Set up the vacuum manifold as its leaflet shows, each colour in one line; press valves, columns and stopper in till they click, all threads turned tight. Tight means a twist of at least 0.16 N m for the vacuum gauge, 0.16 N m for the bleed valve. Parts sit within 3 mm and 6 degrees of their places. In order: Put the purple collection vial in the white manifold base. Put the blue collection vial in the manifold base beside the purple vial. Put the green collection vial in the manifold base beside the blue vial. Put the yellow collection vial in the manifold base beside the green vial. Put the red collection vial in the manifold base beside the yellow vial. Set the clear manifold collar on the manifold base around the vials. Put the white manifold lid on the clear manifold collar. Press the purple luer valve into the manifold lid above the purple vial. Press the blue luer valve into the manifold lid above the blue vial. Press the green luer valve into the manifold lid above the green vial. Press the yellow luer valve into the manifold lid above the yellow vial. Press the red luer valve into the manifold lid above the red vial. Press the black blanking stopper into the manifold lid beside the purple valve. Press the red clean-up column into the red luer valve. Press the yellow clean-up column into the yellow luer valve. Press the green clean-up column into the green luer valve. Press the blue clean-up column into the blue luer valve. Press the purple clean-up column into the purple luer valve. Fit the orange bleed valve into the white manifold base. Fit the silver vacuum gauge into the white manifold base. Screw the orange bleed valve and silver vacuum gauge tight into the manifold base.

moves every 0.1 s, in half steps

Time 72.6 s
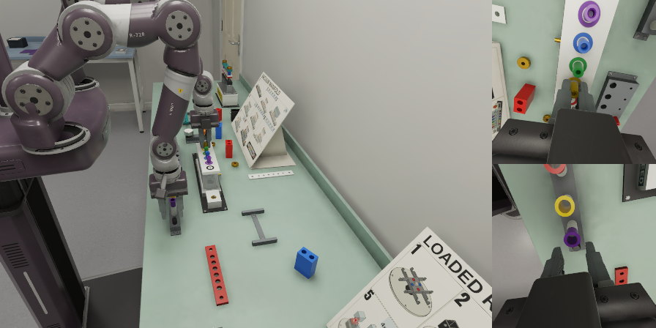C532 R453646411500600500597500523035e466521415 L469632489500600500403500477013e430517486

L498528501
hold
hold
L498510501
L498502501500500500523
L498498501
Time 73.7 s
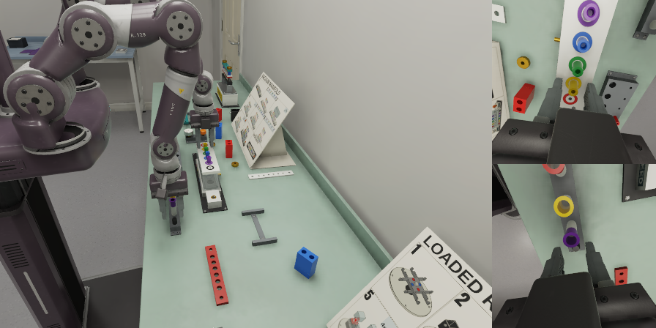C532 R453646411500600500597500523035e466520415 L469630489500600500403500477036e429515486

L453466526
L420506546
L407530551
L405538552
L407542551
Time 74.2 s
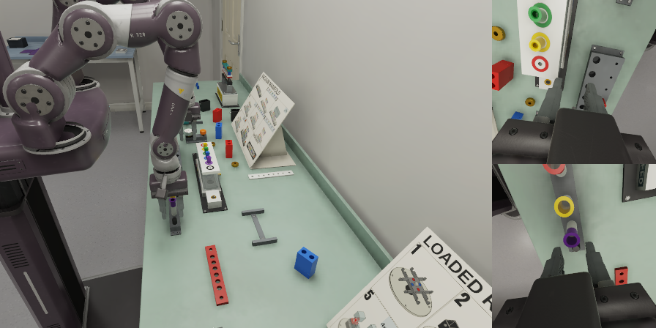C532 R453646411500600500597500523035e466520415 L449631500500600500403500477036e421510494

L409544551
L408544549
Re502500499 L412542547e476528548
Re504500498 L431536536e473530537
L454528523
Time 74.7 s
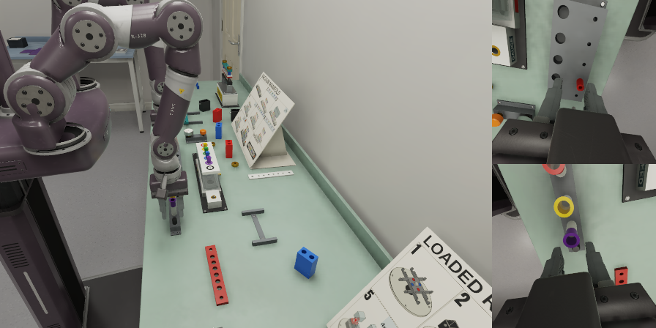C532 R453646411500600500597500523035e466521415 L427643512500600500403500477036e415517506

Re503500501 L476516511e485516511
hold
L500498500
hold
R497502499 L498500501
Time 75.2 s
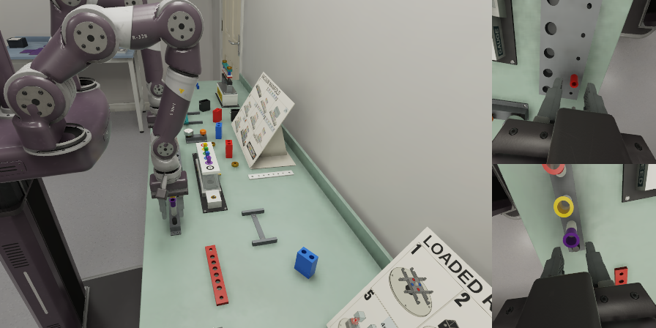C532 R453646411500600500597500523035e467521415 L424645513500600500403500477036e413519507

R500514500 L498514501
R502524499 L498528501
R504528498 L498532501
R504524498 L497528499
R499512498 L497514499
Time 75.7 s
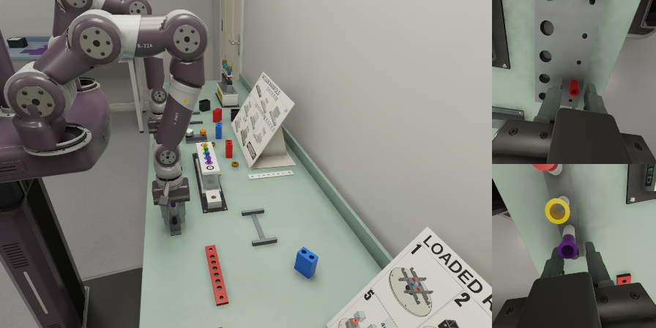C532 R454652411500600500597500523035e469527415 L424652513500600500403500477036e416525509

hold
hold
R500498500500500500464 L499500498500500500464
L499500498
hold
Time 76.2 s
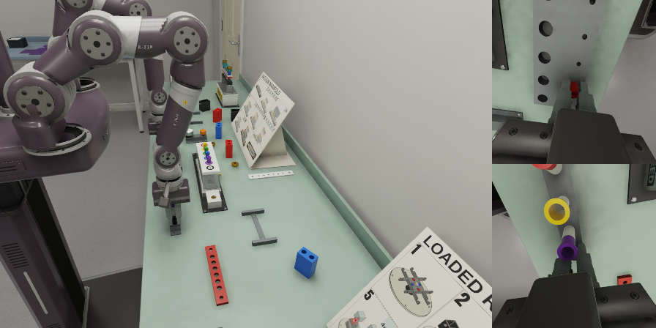C532 R454653411500600500597500523012e469527415 L424652513500600500403500477013e415525508

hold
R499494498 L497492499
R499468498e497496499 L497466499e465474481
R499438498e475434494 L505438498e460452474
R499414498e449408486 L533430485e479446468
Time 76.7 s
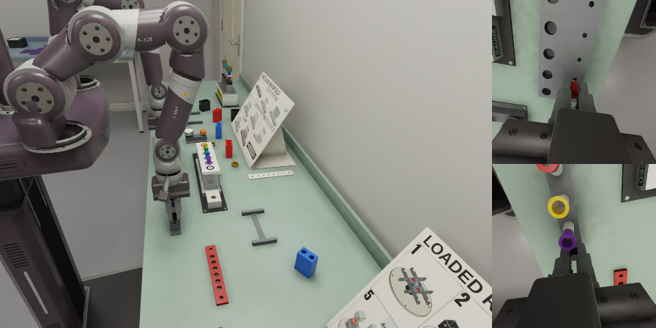C532 R454646411500600500597500523012e467520414 L425645513500600500403500477013e410519505

R496410500500500500500e442402485 L560438473e500460462
R497424499 L582446467
R499448498 L591456463
R500474500 L594462461
L594464461
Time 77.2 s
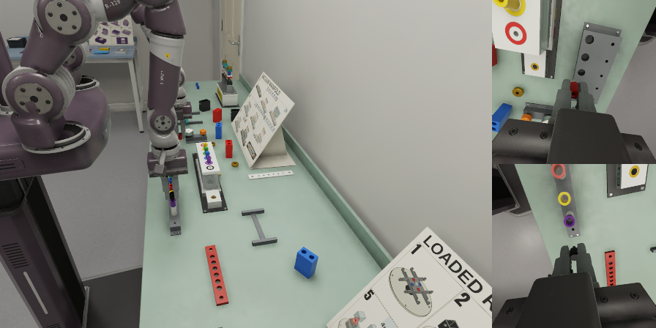C532 R454629411500600500597500523012e456502411 L446631505499600501403500477013e414512496

R497498499 L592470460
L588478462
L570492470
L546504481
L522504490
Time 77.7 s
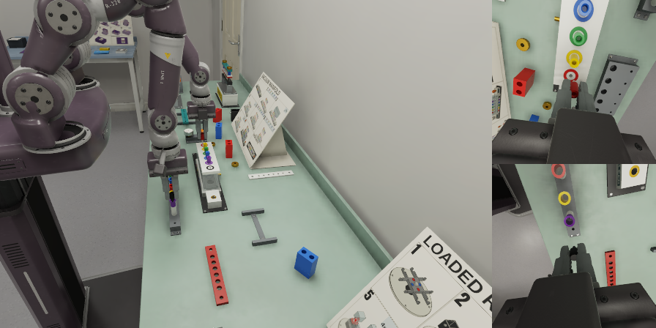C532 R454629411500600500597500523012e456502411 L466628497499600500403499477013e423516491

hold
hold
L498500501
hold
L498502501
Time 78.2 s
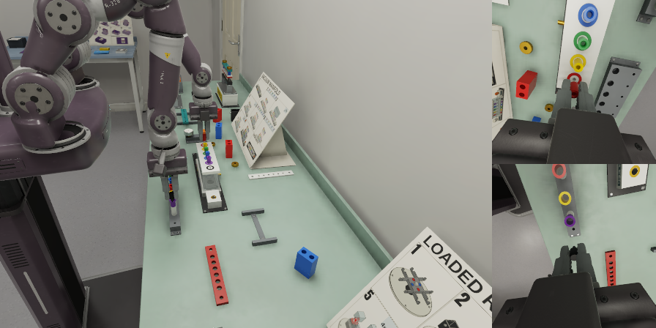C532 R454629411500600500597500523012e456502411 L467628497500600500403500477013e424516491

L498508501
L498516501
L498512501
hold
hold
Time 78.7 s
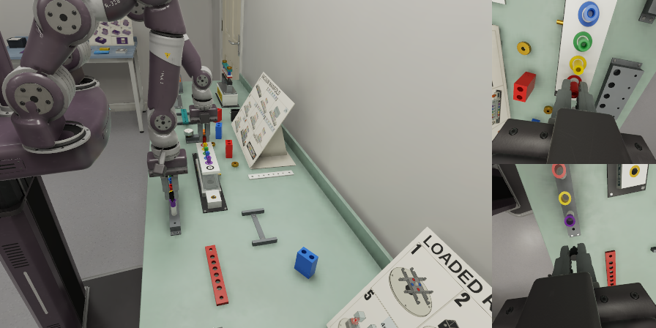C532 R454629411500600500597500523012e456502411 L467630497500600500403500477013e425518491

L498512501
L498524501
L498530501
L498530501
L498526501
